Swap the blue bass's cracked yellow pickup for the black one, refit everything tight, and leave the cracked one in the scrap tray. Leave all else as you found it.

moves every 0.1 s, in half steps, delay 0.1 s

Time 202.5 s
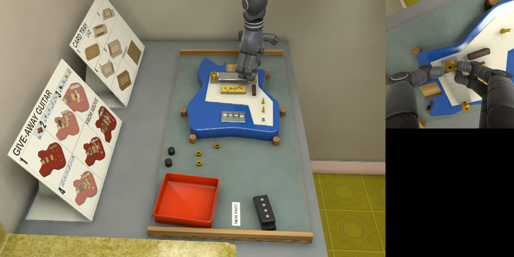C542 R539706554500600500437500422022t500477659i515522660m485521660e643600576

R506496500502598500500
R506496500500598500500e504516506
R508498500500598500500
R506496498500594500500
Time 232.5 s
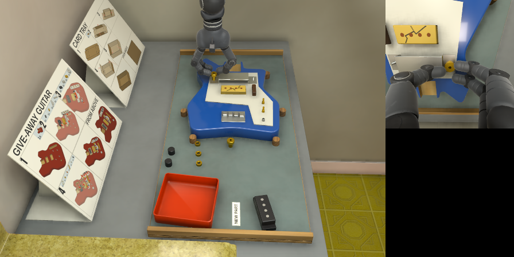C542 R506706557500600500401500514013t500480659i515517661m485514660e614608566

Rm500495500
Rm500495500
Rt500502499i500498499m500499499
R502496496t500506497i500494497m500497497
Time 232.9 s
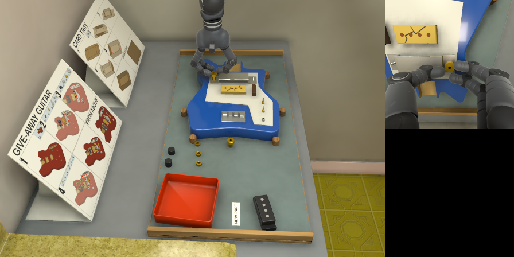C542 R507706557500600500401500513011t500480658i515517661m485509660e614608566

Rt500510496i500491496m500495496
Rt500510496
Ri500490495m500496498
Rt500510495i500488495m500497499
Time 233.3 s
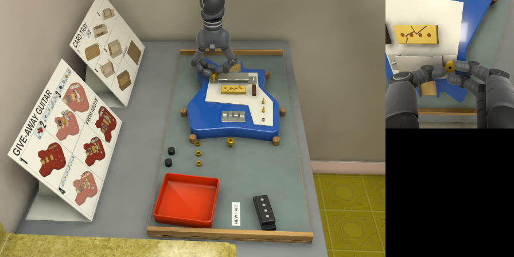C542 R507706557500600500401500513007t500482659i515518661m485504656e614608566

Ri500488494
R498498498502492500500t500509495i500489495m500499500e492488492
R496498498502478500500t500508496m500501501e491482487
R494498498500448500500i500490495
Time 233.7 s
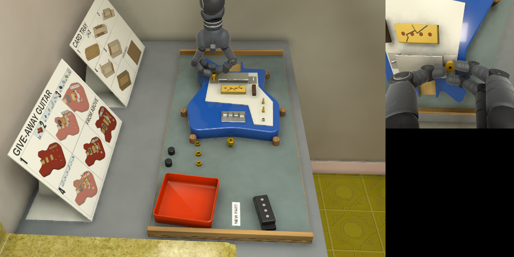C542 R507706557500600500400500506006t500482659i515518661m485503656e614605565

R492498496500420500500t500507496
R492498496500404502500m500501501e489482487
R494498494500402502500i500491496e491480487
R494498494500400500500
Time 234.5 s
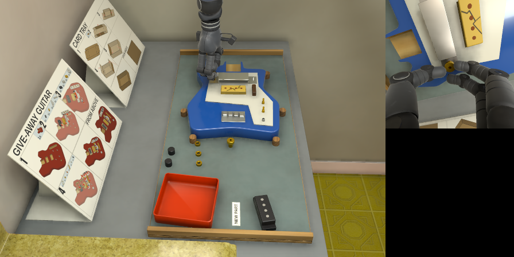C542 R505706555500600500487500401008t500481659i515517661m485505657e612596560

R501498490500396500500e493480486
R503500490498398500500e495478486
R505500490498398502500e495478486
R504498492500398502500e497478486
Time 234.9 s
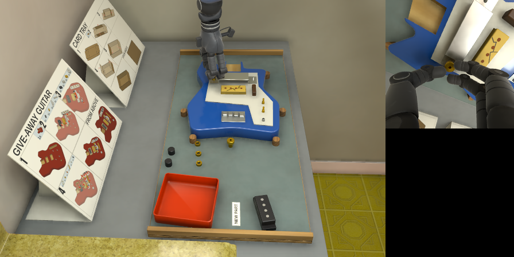C542 R505706554500600500552500414008t500481659i515517661m485505657e611589556

R506500492500398500500e495478484
R506500492500396500500e493476482
R508500494500396500500e495474482
R508500496500398500500e495476482
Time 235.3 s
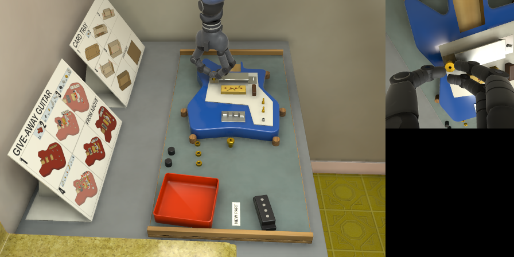C542 R506706553500600500599500484007t500482659i515517661m485505657e611583552

R508500498498398500500e495476480
R510500499498398500500e495476480
R508500500500404500500e497486488
R508500502500406500500e498498498
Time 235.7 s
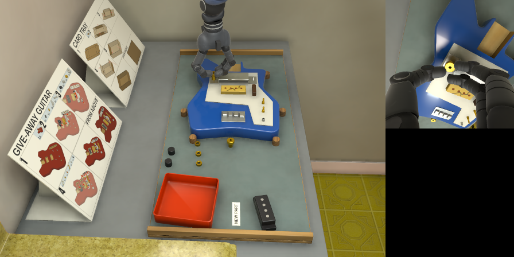C542 R507706553500600500588500548007t500482659i515518661m485505657e611577548

R508500502500406500500e500506504
R506500504498406500500e498510506
R506500504498414500500t500504497i500494497e498512506
R504500502500440500500t500501499i500499499e499520512
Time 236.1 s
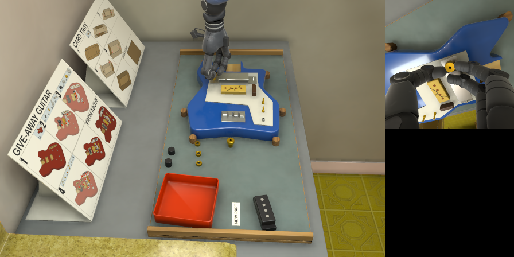C542 R508706554500600499537500593008t500481659i515517661m485505657e612576549

R502500500500470500500t500499500i500501500m500501500
R502500498500500500500t500497500i500503500m500503500
R502498496502528500500t500496500i500504500m500504500
R500498494502564500500t500494500i500506500m500508500
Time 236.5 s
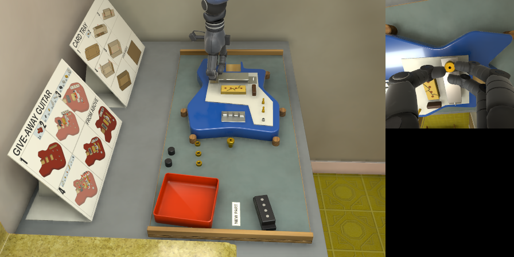C542 R508706554500600500539500592014t500478659i515520661m485508657e612579551

R498498494500592500500t500498500i500503500m500512502e495534518
R496498494500602500500i500500499m500511502
R494496492500604500500m500508502
R496496494500604500500t500501500
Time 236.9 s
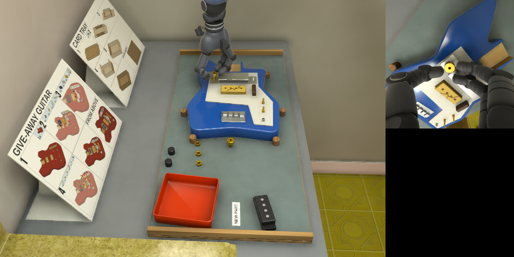C542 R507706553500600499588500548021t500477659i515522660m485519659e613585555

R494496496502602498500i500499500e489534511
R494498496502602498500
R494496496502602500500
R496498498500600500500e493534512
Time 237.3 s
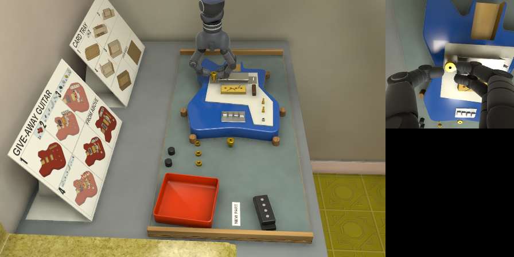C542 R506706553500600500593500464021t500477659i515521660m485520660e612592559

R496496500500598500500
R496498500500600500500
R496498502502598500500e490532507
R498498504502598498500
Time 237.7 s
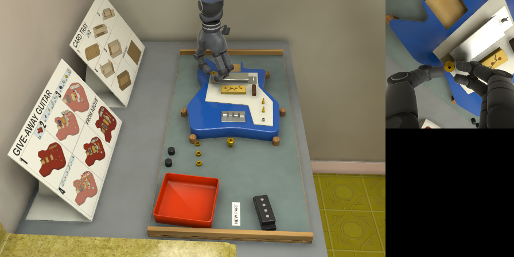C542 R505706554500600500552500414021t500477659i515521660m485520660e612598561

R498496502500596500500e492526506
R500496504500598500500
R502496504500598500500
R502498502500598500500e494524506
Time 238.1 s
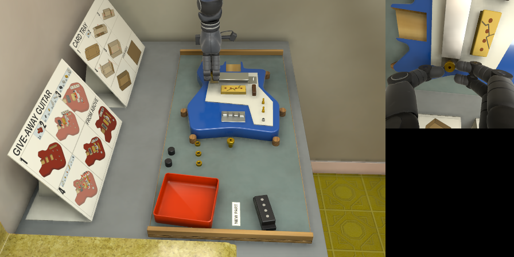C542 R504706555500600500472500404021t500477659i515521660m485520660e612603563

R502498502502598498500
R504496502502598498500
R506496502500596500500e500524508
R508498502500598500500
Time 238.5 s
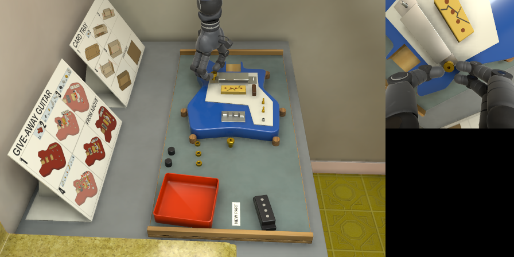C542 R505706556500600500420500440021t500477659i515521660m485520660e612607564

R508496500500596500500e498520506
R506496498502594500500e502512504
R506496496502576500500t500505500i500495500m500496501e498502500
R504496496500548500500e498496498
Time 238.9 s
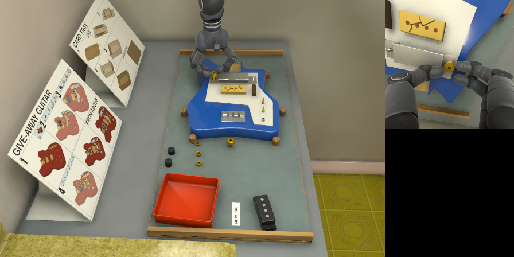C542 R506706557500600500400500508018t500479659i515519660m485519660e613609566

R502496498500522500500t500505500i500495500m500495500
Rt500499500i500495500m500495500
Rt500498499i500500499m500495500
Rm500495500
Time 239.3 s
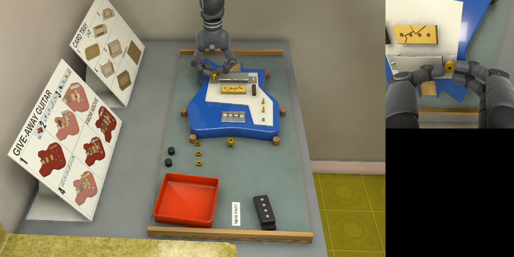C542 R506706557500600500401500513014t500479659i515517660m485513660e614608565

Ri500501499m500495499
Rm500495500
Rt500502499i500499500m500499499
R500496498500490500500t500504499i500498499m500499499e494488492
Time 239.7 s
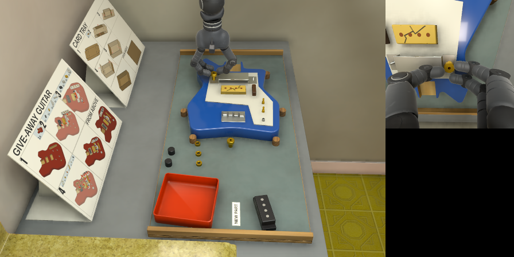C542 R506706557500600500401500513012t500478658i515518660m485509660e614608565

R500496498500476500500e493482490
R498496496500446500500t500504499i500497499
R496498496500418500500m500499500
R494498496500406500500e491486487
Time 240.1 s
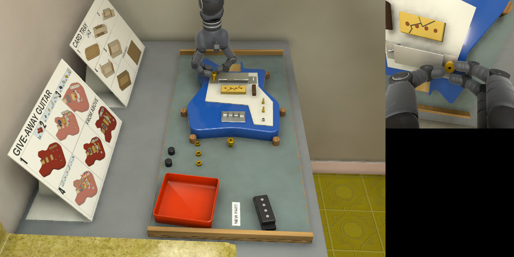C542 R506706557500600500406500466010t500480658i515517660m485509659e613604564

R494498494500402502500
R496498494500402502500e491482487
R498498494500402500500
R498498492500402500500
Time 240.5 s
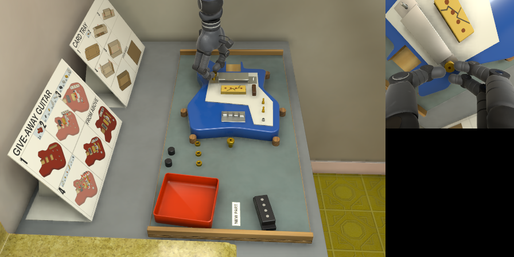C542 R505706556500600500454500411010t500480658i515517660m485508659e612598561

R498498492500402500500e491482485
R500498492500400500500e491476483
R503498490500398500500e493478486
R503498490498398500500e495478486
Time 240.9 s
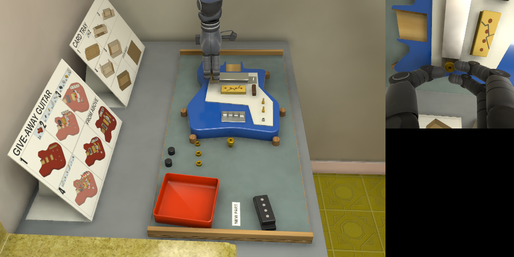C542 R505706554500600500527500404010t500480658i515517660m485508659e611593558

R504498492498398500500e495480486
R506498492500398502500e497478486
R506498492500398502500t500504499i500495499e497476484
R508496494500398500500e495474482
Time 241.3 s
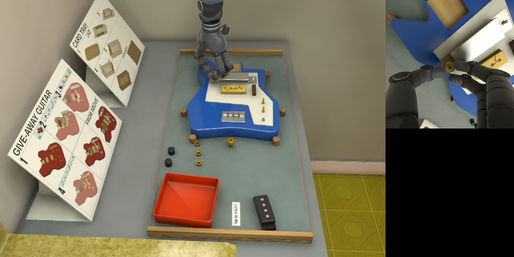C542 R505706553500600500581500442010t500481658i515518660m485508659e611586554

R508498496500398500500e493476482
R508498496500398500500i500495498m500499499e495476482
R508498498498398500500e495476482
R508498498498400500500e495476480
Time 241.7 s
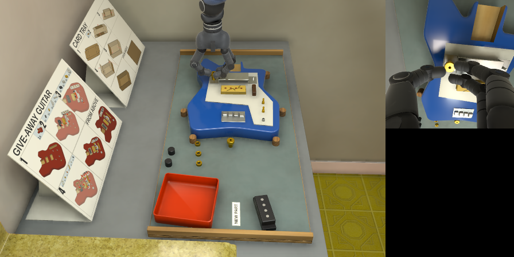C542 R507706553500600500597500525009t500481659i515517660m485507658e611579550

R508498500500402502500t500505497i500494497m500498499e497486488
R508498502500406502500e498500498
R506498502500406500500t500506497i500493497m500498499e498506504
R506498502500406500500e496510504
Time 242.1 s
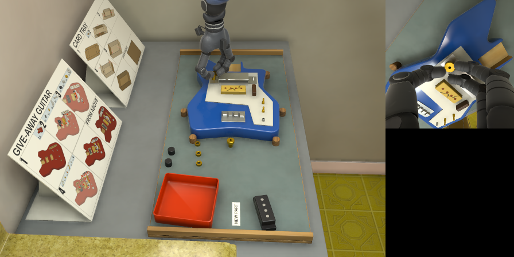C542 R508706554500600500564500577009t500481658i515517660m485506658e611576548

R504498502500416500500t500504498i500495498m500499500e498512506
R504498502500442500500t500501500i500499500m500500501e497520512
R502498500500472500500t500499500i500501500m500502500
R502498498500502500500t500497500i500503500m500504500
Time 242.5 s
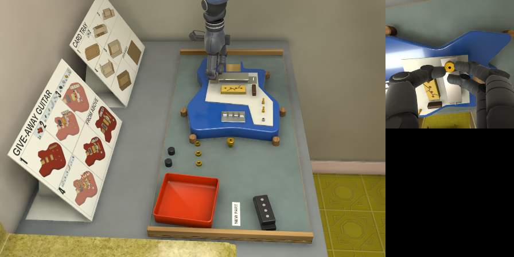C542 R508706555500600500524500597009t500480659i515517660m485506658e612577550

R502498496500534500500t500496500i500504500m500505500
R498498494500568500500t500494500i500505500m500509501
R496498492500592500500t500498500i500502500m500511502e495534518
R496496492500602500500t500501500m500510502e495532516
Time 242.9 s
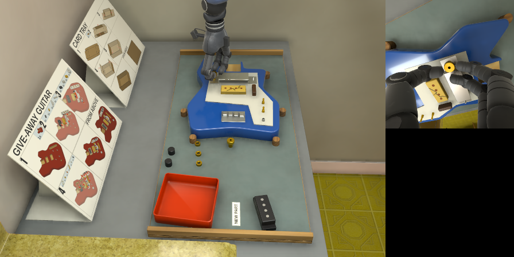C542 R508706554500600500571500570021t500475659i515522660m485516659e613582553

R496494492502602500500i500499500
R496496494502602500500
R494498496500602500500
R494498496500602500500m500501500
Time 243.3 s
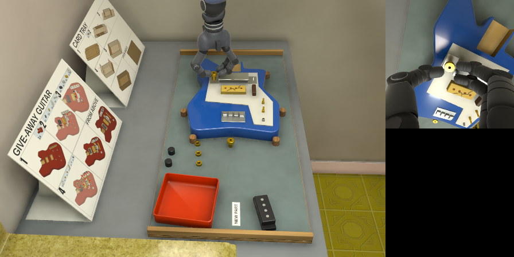C542 R506706553499600500600501500021t500477659i515521660m485520660e613589557

R494498498500602498500e487534509
R494498498500602498500
R494496498502600500500
R496498500502598500500e492530508
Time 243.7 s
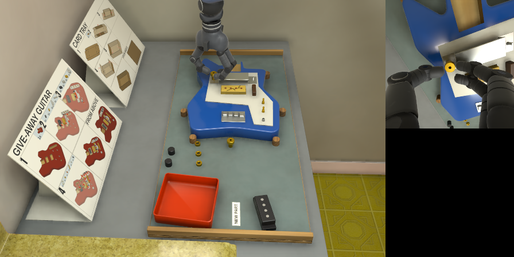C542 R505706553500600500578500438021t500477659i515521660m485521660e612595560

R498496504500598500500
R498496504500598500500
R498498502500598500500e492528506
R500498502502598498500
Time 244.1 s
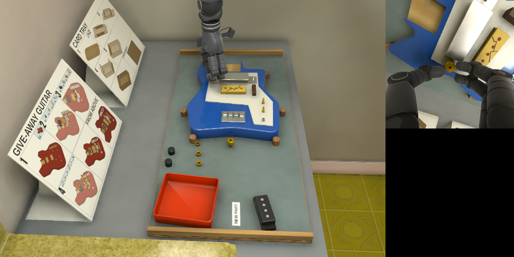C542 R504706555500600500506500400021t500478659i515521660m485521660e612600562

R502496502502598498500
R502496502500598500500e496526508
R504496504500598500500
R506496504500598500500
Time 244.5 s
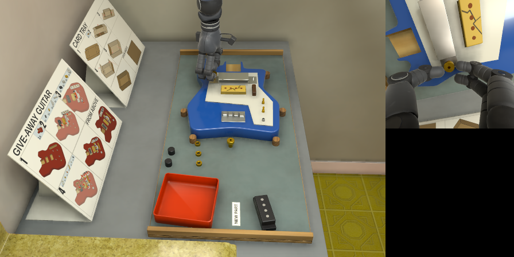C542 R505706556500600500437500422021t500478659i515521660m485521660e612605564

R506498502502598500500e498522506
R506498500502596498500
R506496498500596500500e496516504
R506496498500594500500t500501500i500499500m500499500e500512504
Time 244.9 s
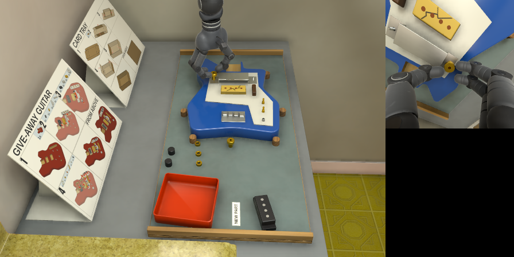C542 R506706557500600500403500476021t500478659i515521660m485521660e613608565

R506496498500574500500t500505500i500495500m500495500e502504502
R504496498500544500500e498496498
R502496498500518500500t500499500i500495500m500495500
Rt500499499i500498500m500495500
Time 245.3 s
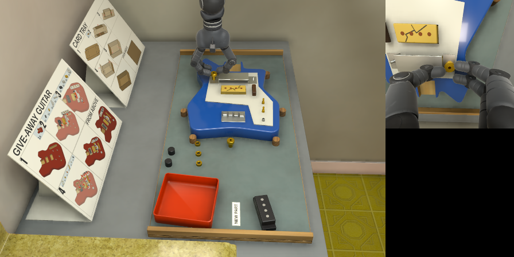C542 R506706557500600500401500513015t500480659i515518661m485516660e614607565

R500498496500500500500i500500499m500495500
Rm500495500
Rm500495500
R502496498502494500500m500495500e494492494
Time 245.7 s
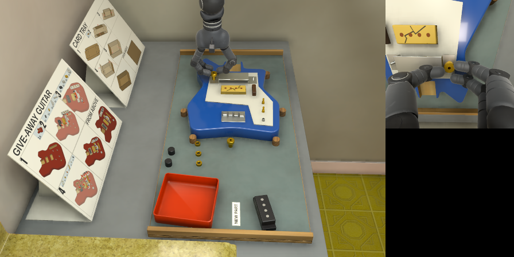C542 R506706557500600500401500513013t500479658i515518660m485511660e614607565

R500496498500484500500t500502500i500499500m500500499e494486492
R498496496500460500500t500504499i500497499m500500499
R496496496500428500500t500505499i500496499m500499499
R496496496500408502500t500505498m500498499e491482487
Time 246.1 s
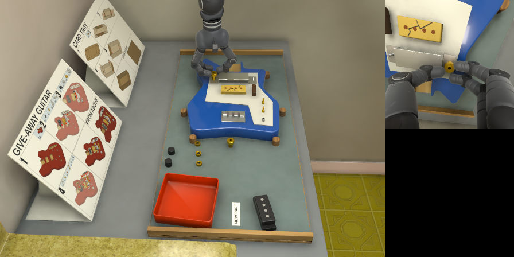C542 R506706556500600500404500473011t500480659i515517660m485509659e613604564

R494496496500402502500t500506498i500496498
R494498496500402500500i500495498m500498499
R496498494500402500500t500507497i500494498m500498499
R496498494500402502500m500498499e491480487
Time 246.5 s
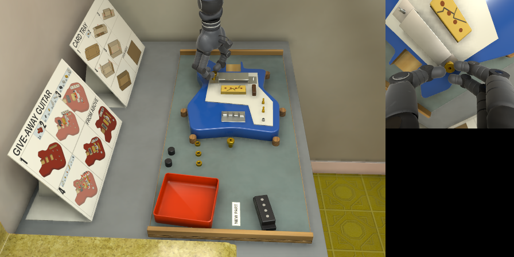C542 R505706556500600500447500415009t500481659i515517660m485507658e612599561

R496498492500402502500i500493497
R498498492500400500500
R499498490500398500500m500499500e491480483
R501498490500398500500e493474482
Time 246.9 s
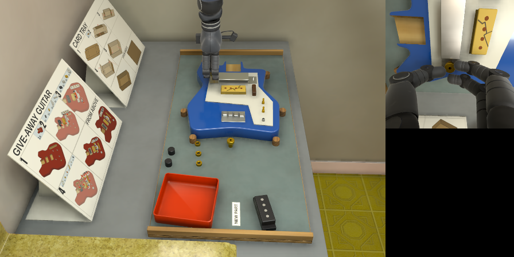C542 R505706555500600500519500402009t500481659i515517661m485506658e611593558

R503498490500396500500e493478484
R503498490498396500500e495480486
R505498490498396502500e497476486
R506498492500398502500e497474484
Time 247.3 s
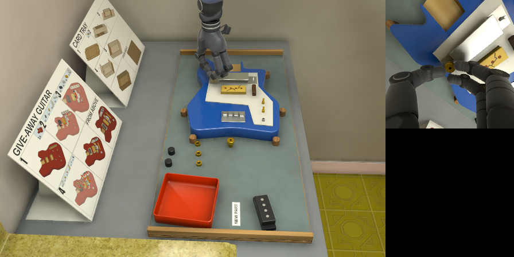C542 R505706554500600500577500436008t500481659i515518661m485505658e611587555

R506498492500398500500e493474480
R508498494500398500500e493474480
R508496494500396500500e495474480
R510496497500398500500e493474478
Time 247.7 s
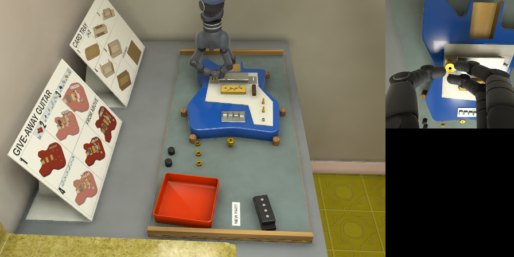C542 R506706553500600500599500517008t500481659i515518661m485505658e611580551

R510496499498400500500e495482484
R508498500498404500500e496498496
R506498502500406502500e498504502
R506498502500406502500e498508504
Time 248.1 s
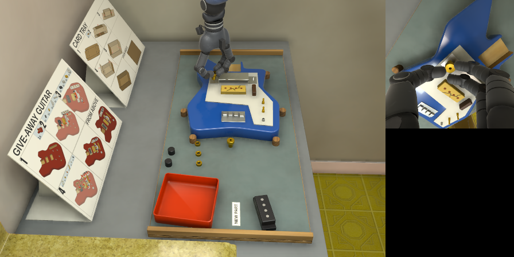C542 R507706554500600500569500572008t500481659i515518661m485505658e611576548

R506498502500410500500t500505497i500494497e496510504
R504498502500432500500t500502499i500498499e495518510
R502498500500460500500t500499500i500501500m500501500e497526516
R502498498500490500500t500498500i500502500m500502500e499534522
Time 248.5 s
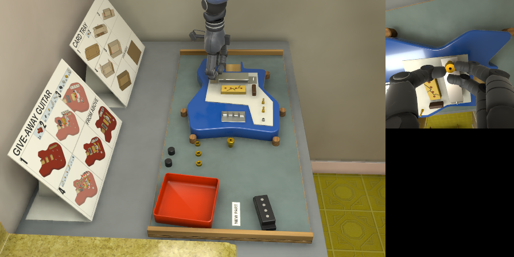C542 R508706555500600500524500597009t500481659i515518661m485505658e612578550

R502498498500520500500t500496500i500504500m500504500e499532520
R500498494500554500500t500495500i500505500m500505500
R496496492500584500500t500497500i500503500m500512502
R496496492500598500500t500499500i500500499m500512502
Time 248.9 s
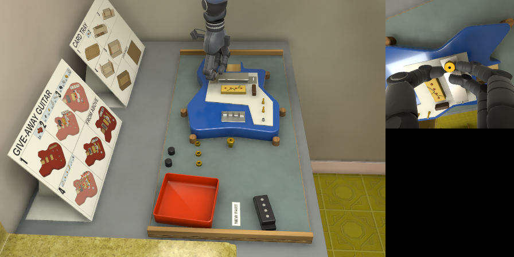C542 R508706554500600499565501576019t500476659i515522661m485514659e614584555

R496498494502600498500t500501500
R496498494502600498500m500505501e489532509
R496498494500602500500
R496496496500600500500
